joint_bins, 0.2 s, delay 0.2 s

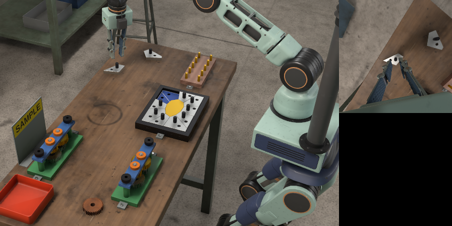R joints 3 59 4 45 -5 72 32, 723 -23 85, 7 -3 -100, -53 -85 -1, 25. Torso joints 345. Base. Camera -248 1374 1126, 37 -70 -62, -87 -49 3

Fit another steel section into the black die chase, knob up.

127 132 127 131 127 122 129 46 128 128 128 128
